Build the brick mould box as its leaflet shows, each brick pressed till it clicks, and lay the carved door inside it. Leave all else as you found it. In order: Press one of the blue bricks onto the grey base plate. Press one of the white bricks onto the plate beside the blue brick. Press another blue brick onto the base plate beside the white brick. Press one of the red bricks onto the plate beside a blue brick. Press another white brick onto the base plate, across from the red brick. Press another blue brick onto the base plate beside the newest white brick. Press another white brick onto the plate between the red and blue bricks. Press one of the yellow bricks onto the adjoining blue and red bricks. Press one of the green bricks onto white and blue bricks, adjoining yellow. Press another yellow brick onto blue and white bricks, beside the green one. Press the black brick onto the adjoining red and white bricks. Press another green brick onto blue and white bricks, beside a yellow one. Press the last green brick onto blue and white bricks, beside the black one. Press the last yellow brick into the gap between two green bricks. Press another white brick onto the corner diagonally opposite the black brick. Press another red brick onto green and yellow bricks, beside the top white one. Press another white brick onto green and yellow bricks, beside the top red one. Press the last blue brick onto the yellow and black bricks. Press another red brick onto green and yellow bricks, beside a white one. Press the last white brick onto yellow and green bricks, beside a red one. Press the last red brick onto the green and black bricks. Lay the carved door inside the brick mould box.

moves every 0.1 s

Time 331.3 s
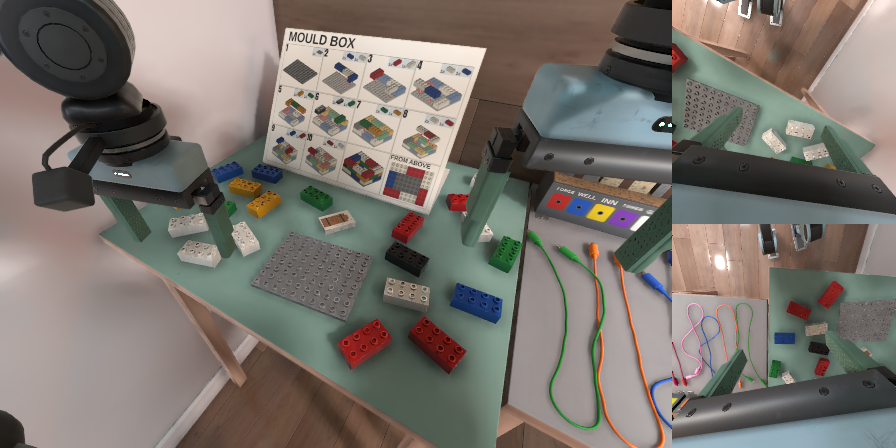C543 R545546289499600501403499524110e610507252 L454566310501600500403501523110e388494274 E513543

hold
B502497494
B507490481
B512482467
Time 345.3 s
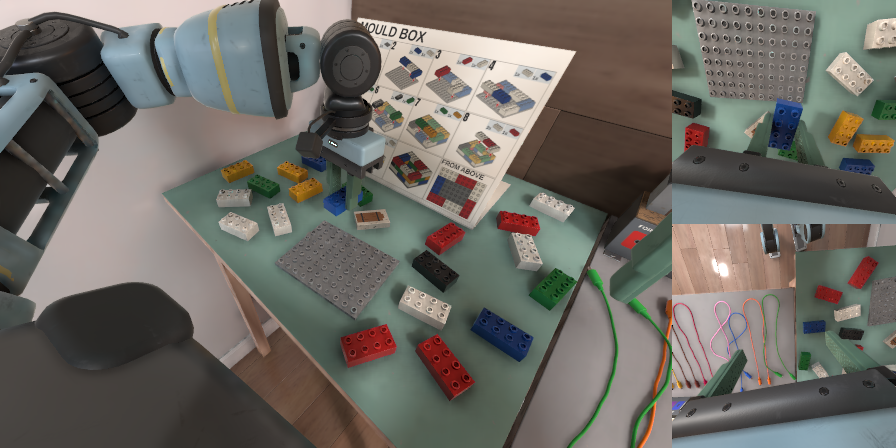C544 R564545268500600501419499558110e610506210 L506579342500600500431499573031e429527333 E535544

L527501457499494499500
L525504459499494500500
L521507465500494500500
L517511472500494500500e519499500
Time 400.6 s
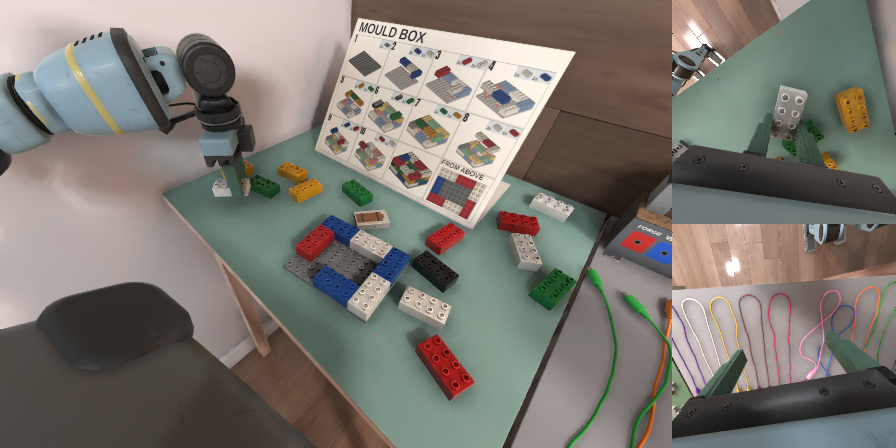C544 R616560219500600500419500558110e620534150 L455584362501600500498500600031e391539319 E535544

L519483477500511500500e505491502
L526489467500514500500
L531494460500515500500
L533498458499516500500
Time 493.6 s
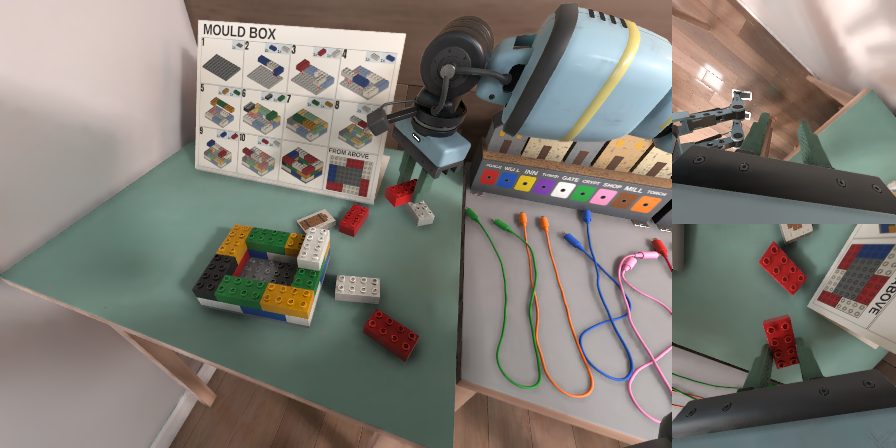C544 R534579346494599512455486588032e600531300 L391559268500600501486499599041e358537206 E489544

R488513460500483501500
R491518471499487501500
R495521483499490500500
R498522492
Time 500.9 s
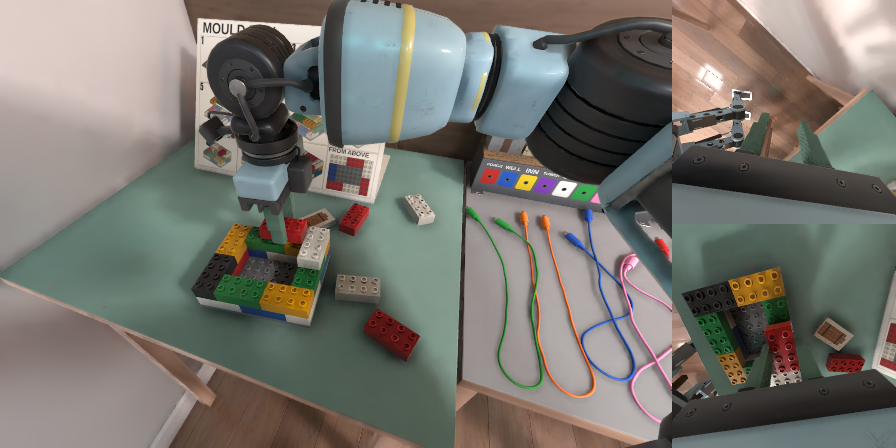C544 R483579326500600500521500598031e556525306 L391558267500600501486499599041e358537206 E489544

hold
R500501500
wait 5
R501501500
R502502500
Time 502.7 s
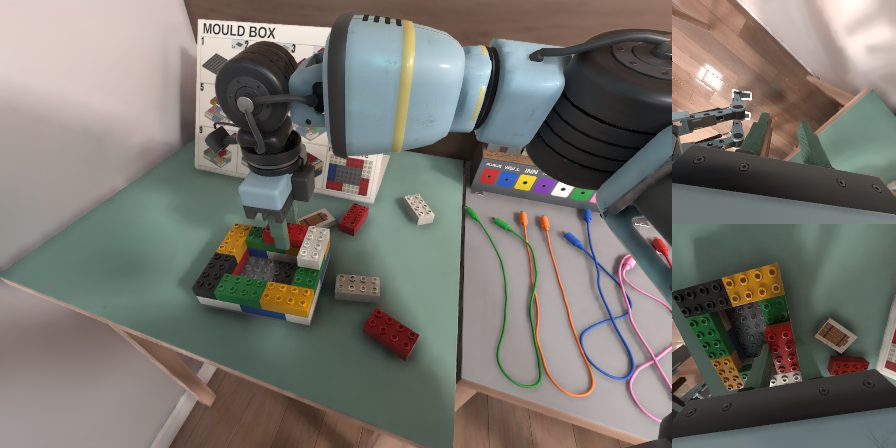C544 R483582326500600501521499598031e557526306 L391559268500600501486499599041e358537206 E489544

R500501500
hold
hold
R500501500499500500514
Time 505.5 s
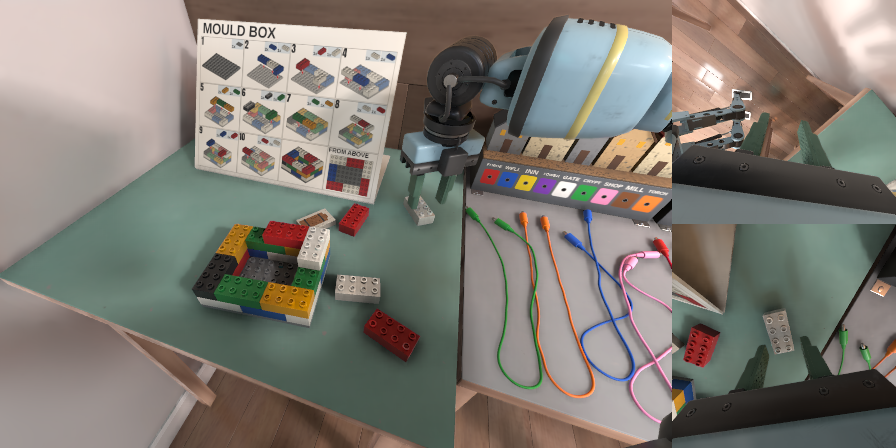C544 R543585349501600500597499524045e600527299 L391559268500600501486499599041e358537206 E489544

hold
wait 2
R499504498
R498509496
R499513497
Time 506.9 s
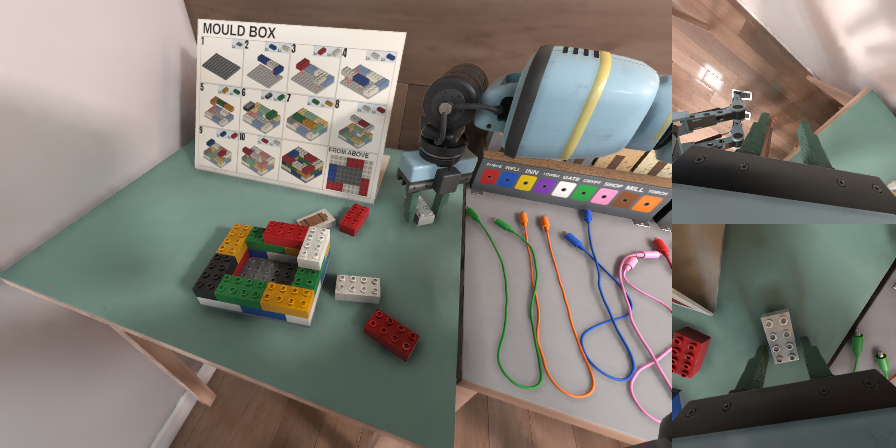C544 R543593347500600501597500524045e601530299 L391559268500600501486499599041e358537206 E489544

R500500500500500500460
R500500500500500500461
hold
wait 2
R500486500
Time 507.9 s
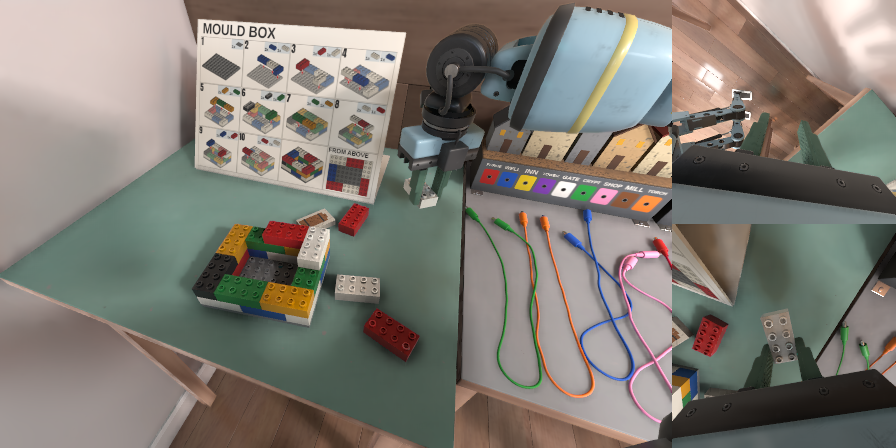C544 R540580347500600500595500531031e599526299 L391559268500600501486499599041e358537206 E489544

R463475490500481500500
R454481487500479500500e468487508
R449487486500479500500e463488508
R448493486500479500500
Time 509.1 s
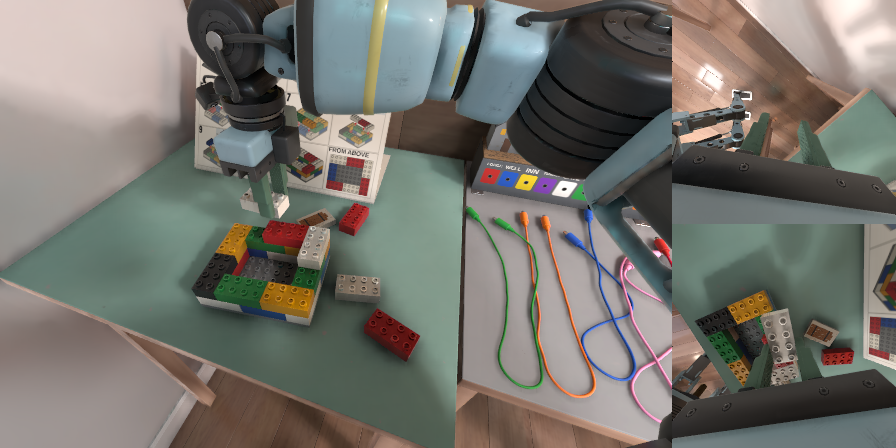C544 R477571331500600500532500595031e548522304 L391558267500600501486499599041e358537206 E489544

R473513492500488501500
R486516496
R496515500
R501512501500500500500
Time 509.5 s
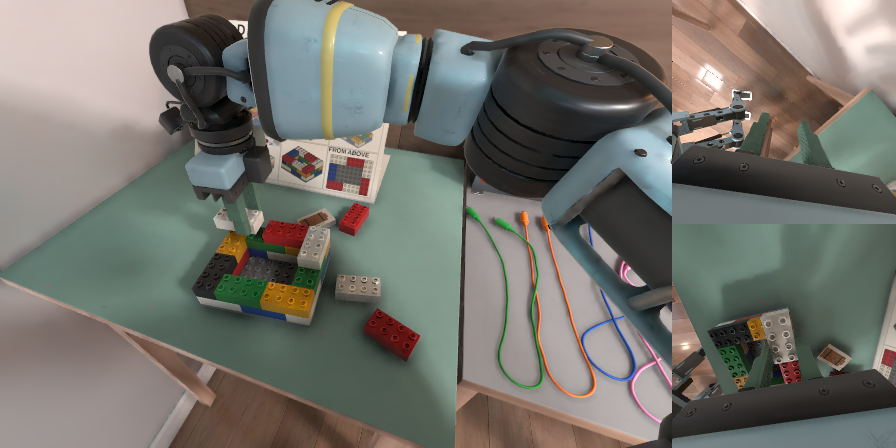C544 R469577329500600500522500598031e541526303 L391558267500600501486499599041e358537206 E489544

R501507500
hold
R500501500
hold
hold
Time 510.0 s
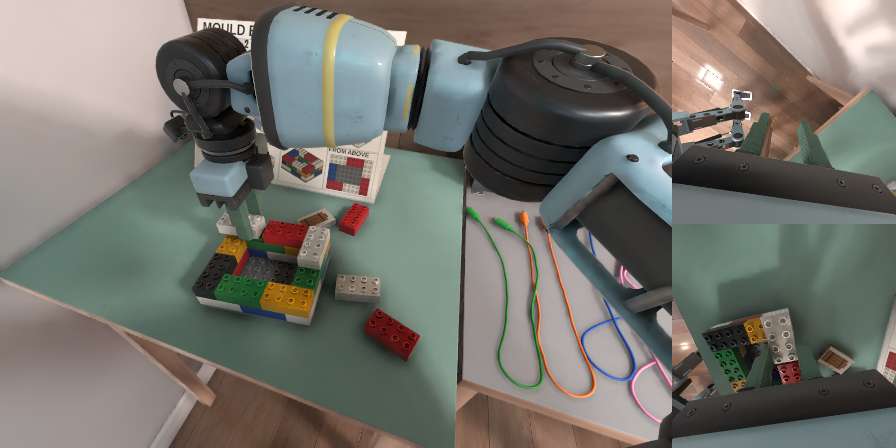C544 R470579329500600500522500598031e541527303 L391558267500600501486499599041e358537206 E489544

hold
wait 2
R504500500500499500500
R507500499e507494501
R506500499e505495501
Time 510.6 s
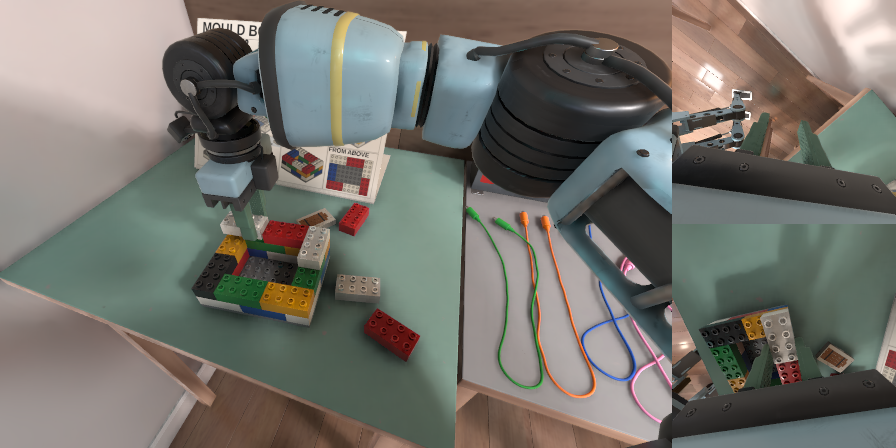C544 R471579329500600500521500598031e543526303 L391558267500600501486499599041e358537206 E489544

R503501500
R500504500
R500506500
R500511500500500499500
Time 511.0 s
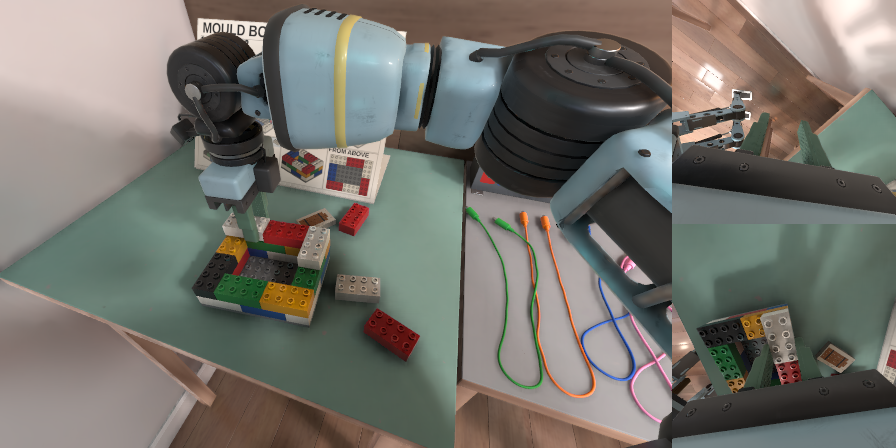C544 R472580329499600500521500598031e544526304 L391558268500600501486499599041e358537206 E489544

R501517500499499497500
R501518500
hold
hold
R501508500499500499500
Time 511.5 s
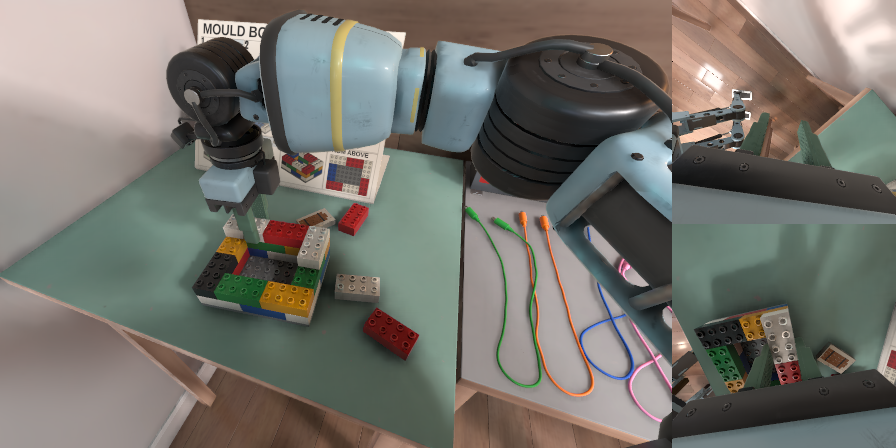C544 R472581329500600500521500598031e543527304 L391558268500600501486499599041e358537206 E489544

R500503500499500500500
R500501500
R500501500500500501500
hold
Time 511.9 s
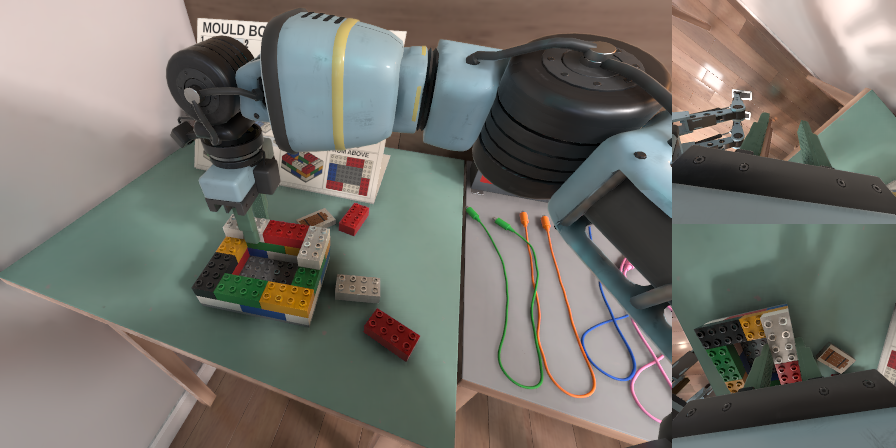C544 R472581329500600500521500598031e543527304 L391558267500600501486499599041e358537206 E489544

hold
R500501500499500501510
hold
hold
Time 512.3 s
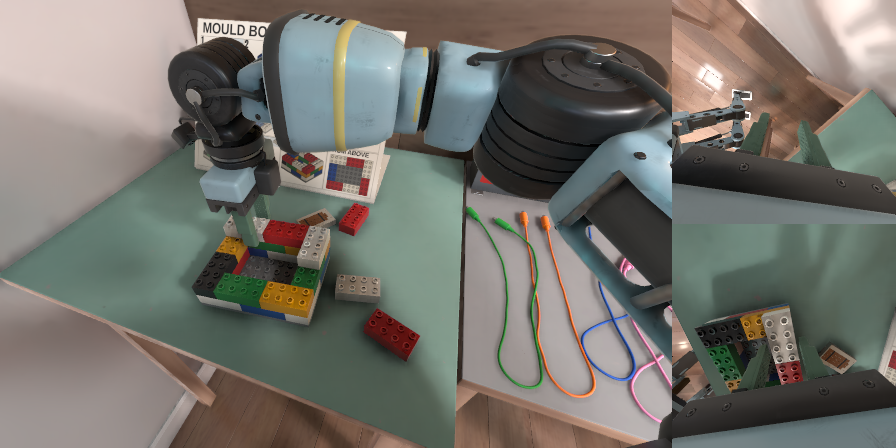C544 R472581329500600500521500598041e544527304 L391558267500600501486499599041e358537206 E489544

hold
R500498500
R500489500
R500479500
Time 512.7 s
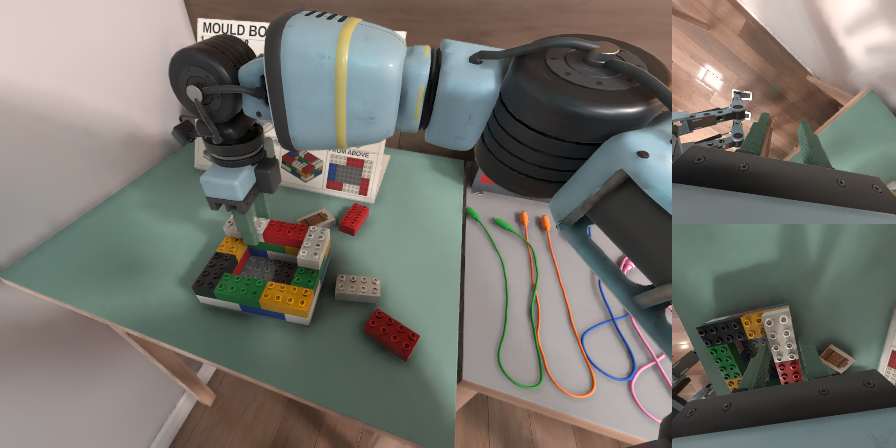C544 R472579329499600499521501598041e544526304 L391558267500600501486499599041e358537206 E489544

R500471500
R500468500
R500472500
R500480500
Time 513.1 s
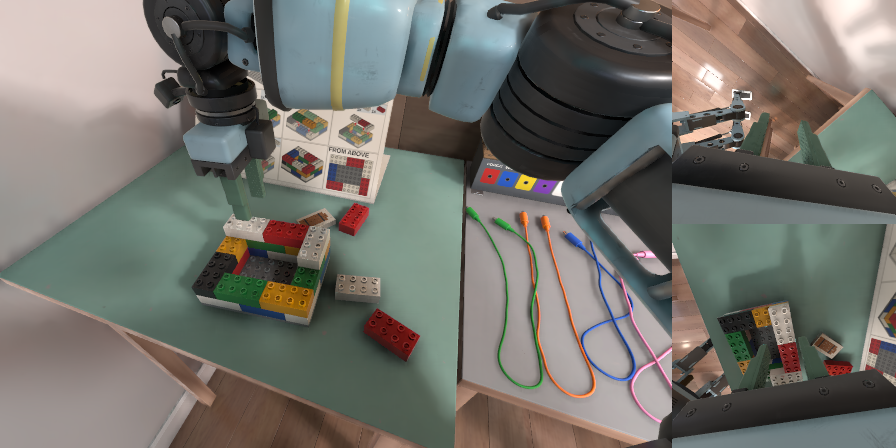C544 R472567329499600500521500598041e543520302 L391558267500600501486499599041e358537206 E489544

R500489500
hold
hold
hold
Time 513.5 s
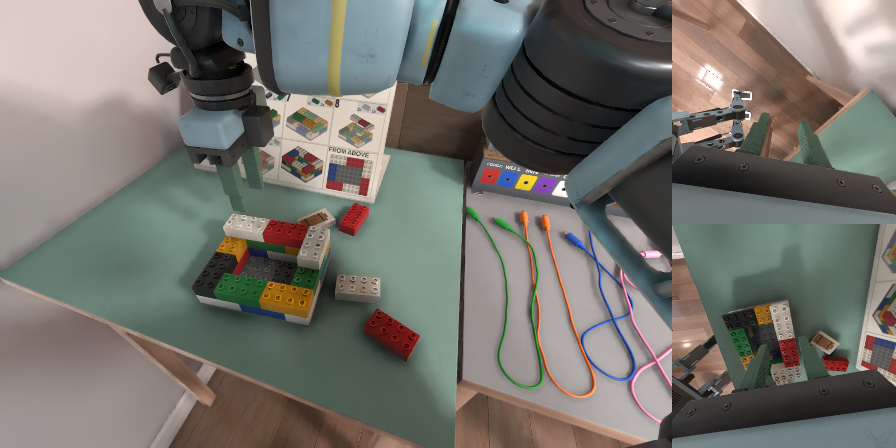C544 R472564329499600500521500598041e543519301 L391558267500600501486499599041e358537206 E489544

L504494504
L509489509
L516491516
L521496521
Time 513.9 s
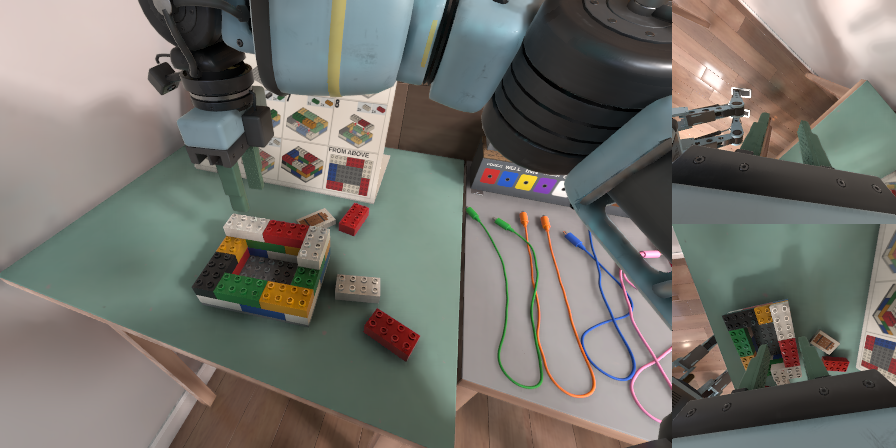C544 R472564329499600500521500598041e542519301 L396555272500600501486499599041e359535212 E489544

L522501522
L520504520
L514508514
L508510508
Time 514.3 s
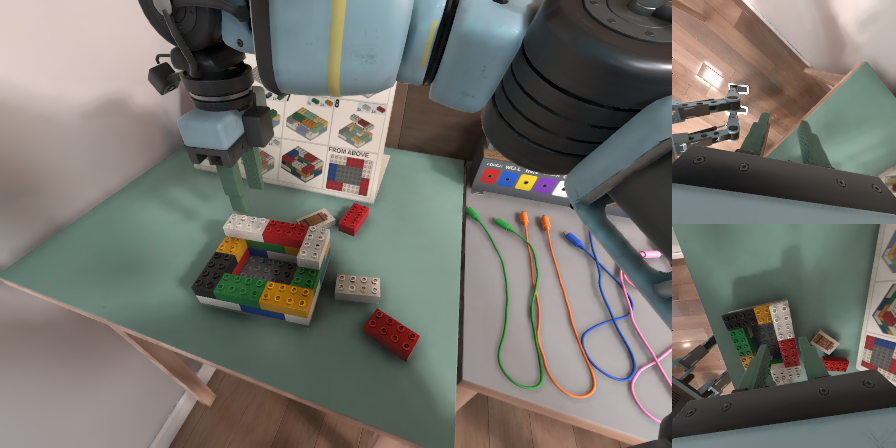C544 R472564328499600500521500598041e542519301 L403557280500600500486500599041e361533222 E489544

hold
L501502501
L500500500
hold
B500500499
B500500493
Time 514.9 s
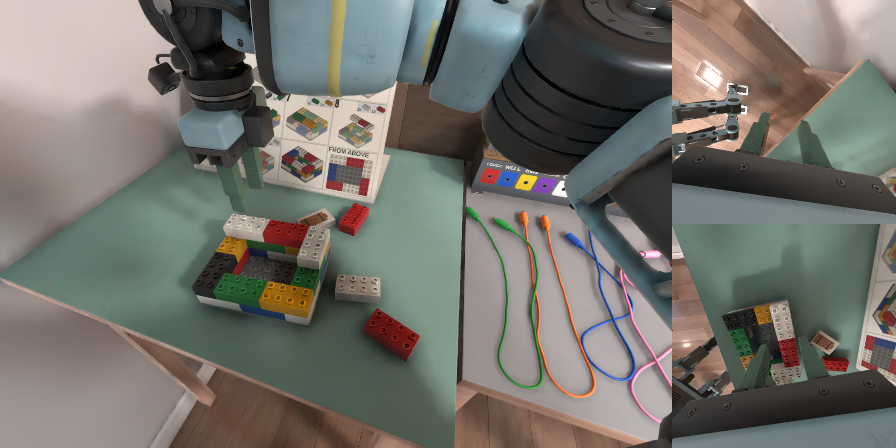C544 R472564329499600500521500598041e543519301 L404558280500600501486499599041e361534223 E489544

B500500481
B500500466
B500500453
B500500442
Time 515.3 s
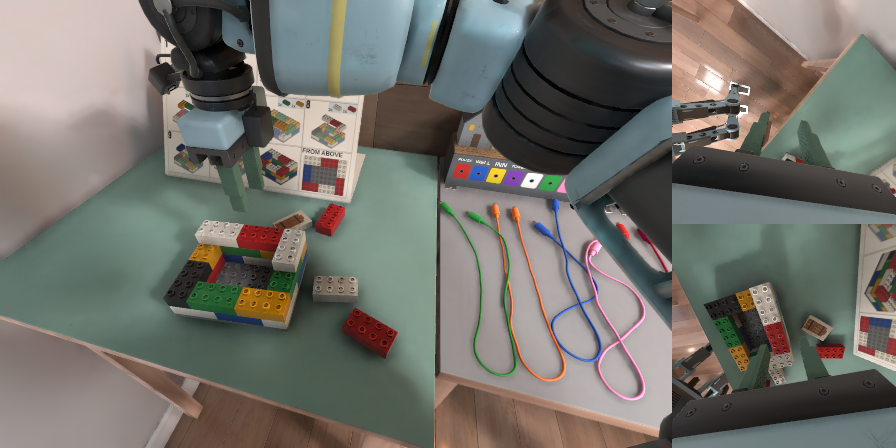C544 R472564329499600500521500598041e543519301 L404558280500600501486499599041e361534223 E489544

B500500434
B500500429
B500500426
B500500427
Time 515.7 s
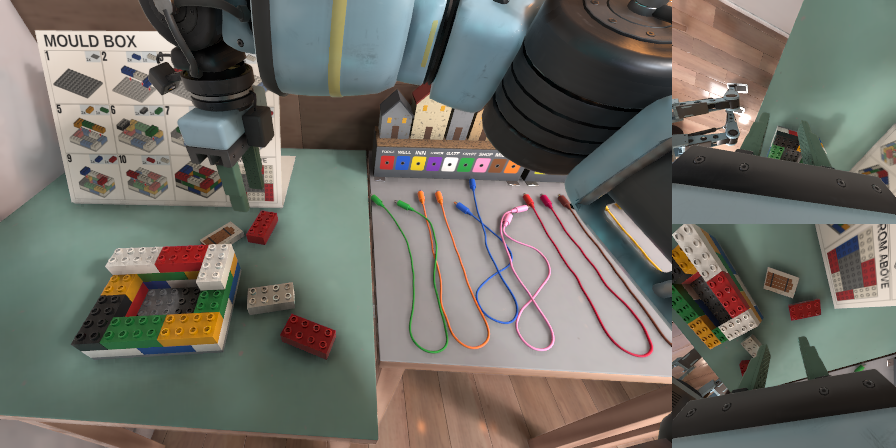C544 R472564329499600500521500598041e543519301 L404558280500600501486499599041e361534223 E489544

B500500429
B500500435
B500500442
B500500453
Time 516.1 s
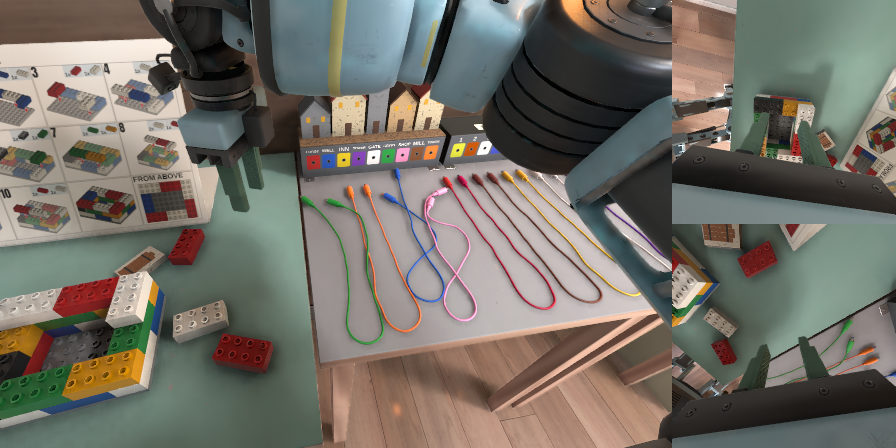C544 R472564329499600500521501598041e543519301 L404558280500600500486500599041e361534223 E489544

B500500466
B500500480
B500501493
B497506500
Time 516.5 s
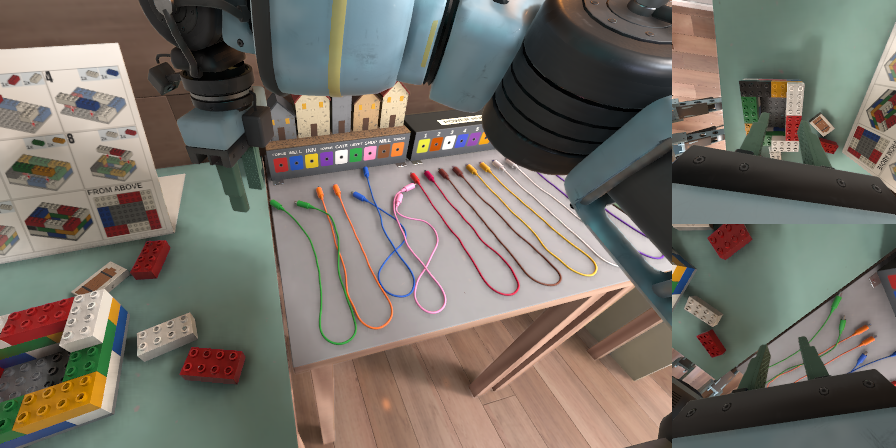C544 R472564328499600500521501598041e542519301 L404558280500600501486499599041e361534223 E489544

B494515501
B491522500
B489526500
B490524500
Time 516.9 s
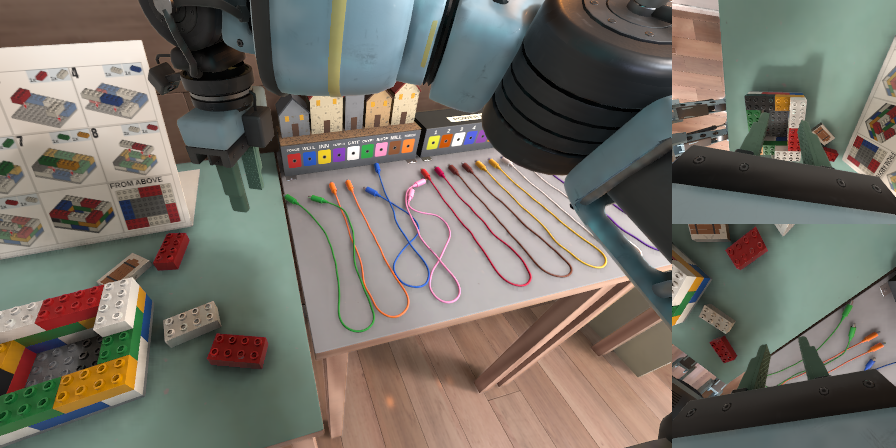C544 R472564328499600500521501598041e543519301 L404558280500600501486499599041e361534223 E489544

B493518500
hold
R502501502500500500500
hold
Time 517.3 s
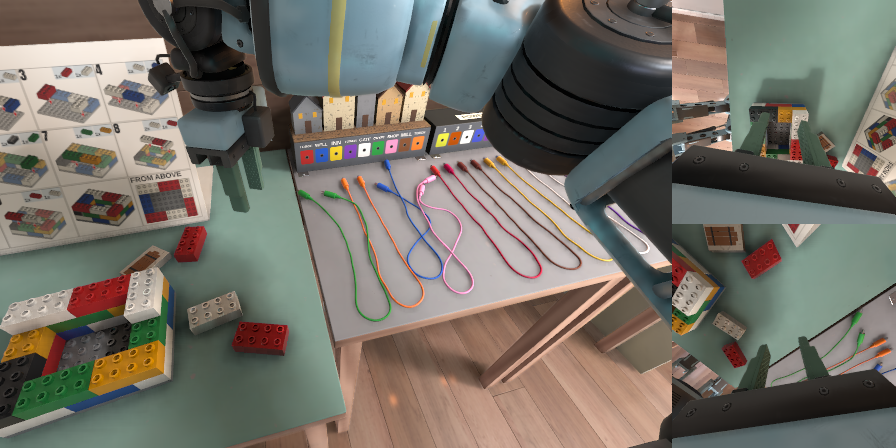C544 R472564329500600500521500598041e543519301 L404558280500600501486499599041e361534223 E489544

hold
hold
hold
hold
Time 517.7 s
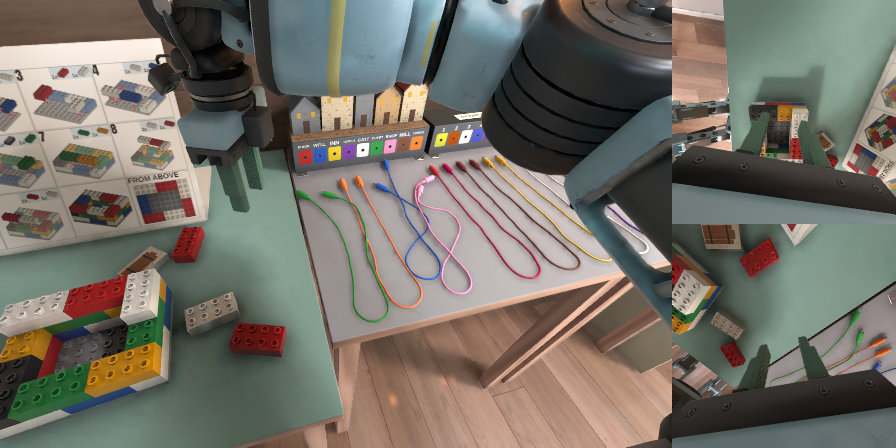C544 R472564329500600500521500598041e543519301 L404558280500600501486499599041e361534223 E489544

hold
hold
hold
E513500
E540500
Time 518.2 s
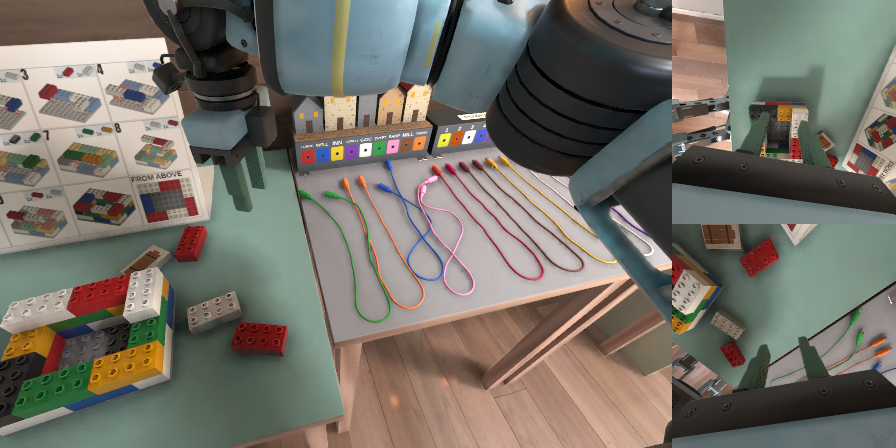C544 R474564329500600500523500597041e544519300 L405558283500600501489499599041e361534226 E490544

E574499
E605498
E625497
E629497
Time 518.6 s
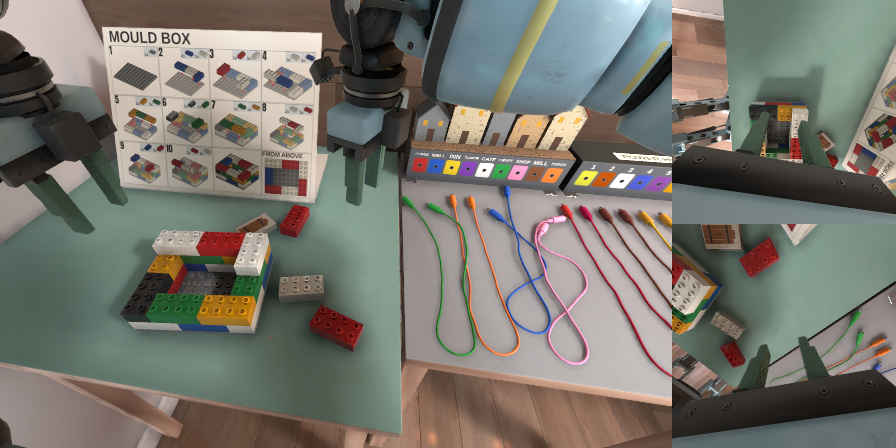C544 R520564330500600500563500578041e571519274 L437559318501600501532499595041e373534286 E515544

E617498
E589499
E553499
hold
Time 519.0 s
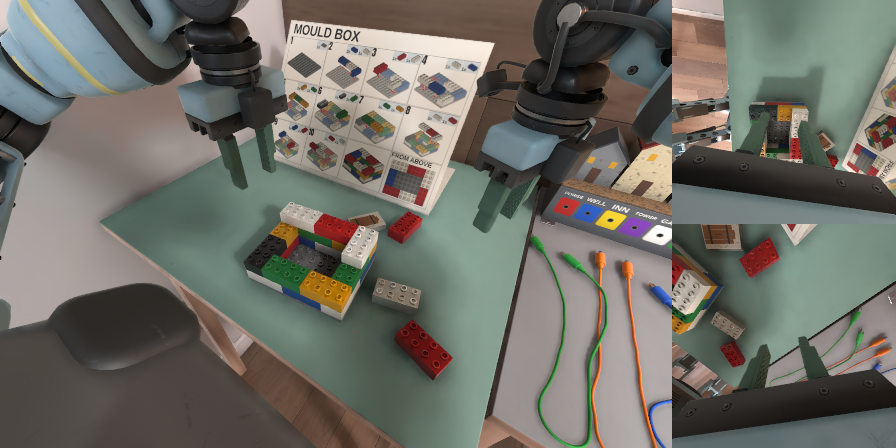C543 R555564316500600500587500550041e582519246 L474559334501600500564499577041e403534328 E537543

hold
hold
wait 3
B500499500
B501494500
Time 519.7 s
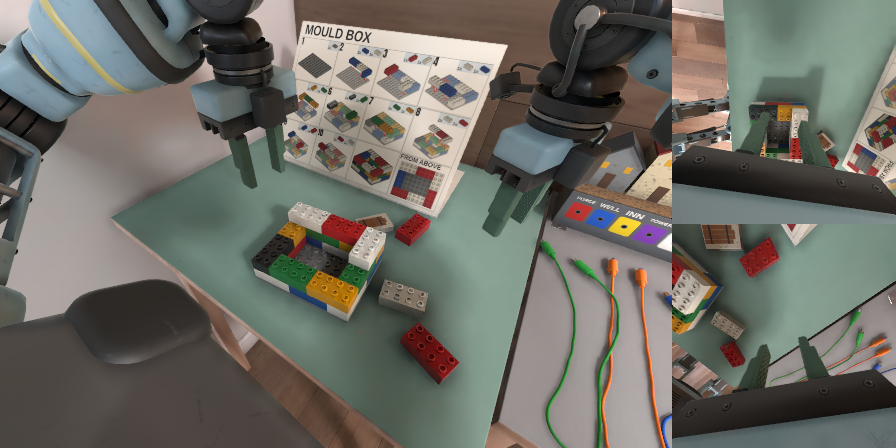C543 R557564315500600500587500549041e583519244 L475559335501600500565499576041e404534329 E538543

B502486500
B503479500
B503477500
B503480500
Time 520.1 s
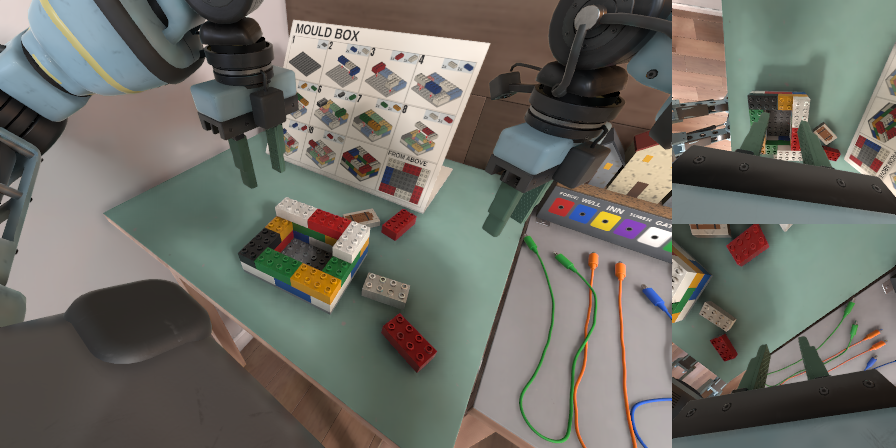C543 R557564315500600500587500549041e582519245 L475559335501600500565499576041e404534329 E538543

B502489500
hold
hold
hold
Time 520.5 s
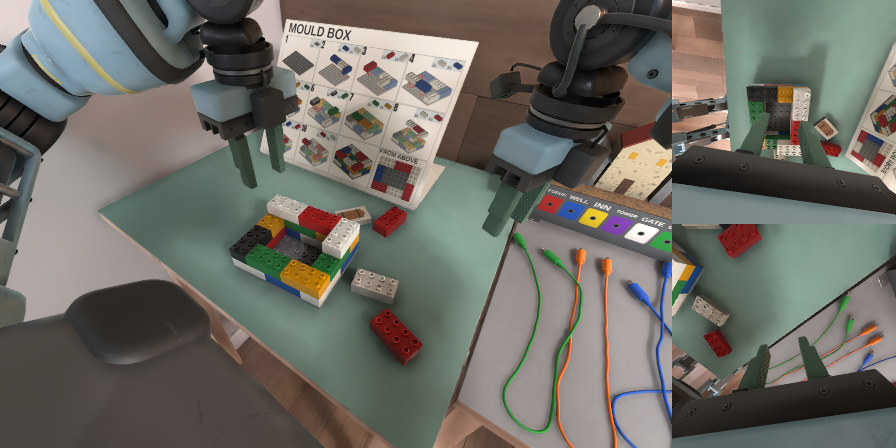C543 R557564315500600500587500549041e583519244 L475559335501600500565499576041e404534329 E538543

hold
hold
hold
hold
